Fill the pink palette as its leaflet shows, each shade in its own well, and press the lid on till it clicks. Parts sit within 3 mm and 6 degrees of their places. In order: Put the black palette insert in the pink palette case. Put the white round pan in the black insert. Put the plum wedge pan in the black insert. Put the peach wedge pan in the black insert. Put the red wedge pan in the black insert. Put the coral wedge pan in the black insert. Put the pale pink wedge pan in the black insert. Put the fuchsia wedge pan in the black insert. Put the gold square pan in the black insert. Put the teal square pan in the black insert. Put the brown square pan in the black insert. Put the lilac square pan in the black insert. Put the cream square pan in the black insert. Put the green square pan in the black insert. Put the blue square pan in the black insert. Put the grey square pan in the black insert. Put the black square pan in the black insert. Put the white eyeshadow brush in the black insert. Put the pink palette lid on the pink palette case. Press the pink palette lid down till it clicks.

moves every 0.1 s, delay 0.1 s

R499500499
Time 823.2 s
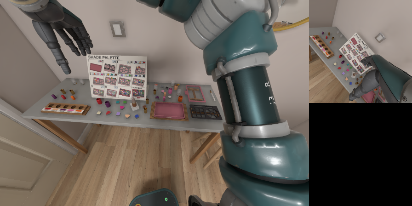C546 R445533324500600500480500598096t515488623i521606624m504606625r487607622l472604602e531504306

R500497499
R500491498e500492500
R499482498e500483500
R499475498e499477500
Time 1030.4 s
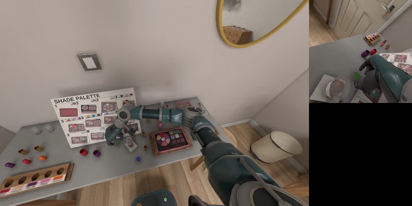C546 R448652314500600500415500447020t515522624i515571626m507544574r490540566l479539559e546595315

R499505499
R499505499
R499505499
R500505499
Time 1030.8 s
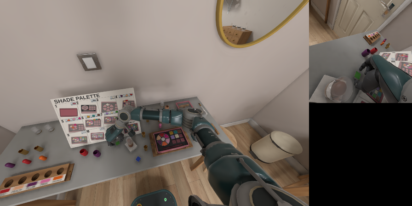C546 R448654314500600500414500448020t515522624i515571626m507544574r490540566l479539559e546597314

R500505499
R500505499
R499500499
hold
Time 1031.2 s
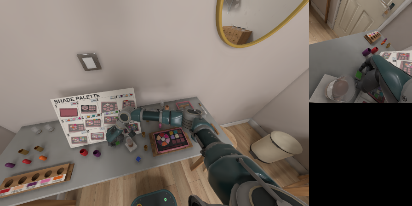C546 R448655314500600500414500448020t515522624i515571626m507544574r490540566l479539559e546597314

hold
hold
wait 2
R500500498t500501500i500498499
Rt500505501i500494500
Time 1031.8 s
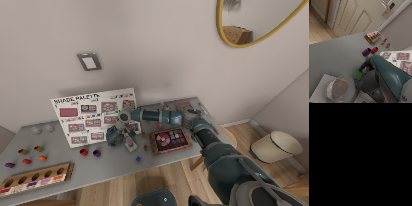C546 R448655314500600500414500448020t515522624i515571626m507544574r490540566l479539559e546597314

Rt500504500i500495500
Rt501505500i500496500
Rt500506500i500494500
hold
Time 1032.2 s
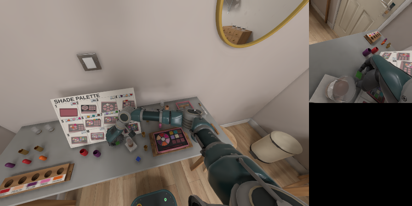C546 R448655313500600500414500448013t515526624i515566625m507544574r490540566l479539559e546597314

Rt500505500i500495500
Rt500502499i500497499
Rt501503499i501496499m500500498r500500499l500500499
Rm500500497r500500498l500500498
Ri500497499r500500497
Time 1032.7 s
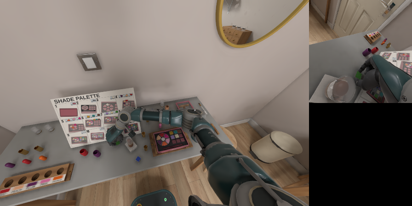C546 R448655313500600500414500448010t515528625i515562626m507544574r490540565l479539559e546597314

Rm500500498r500501498
R499492498
R499478498
R499459499
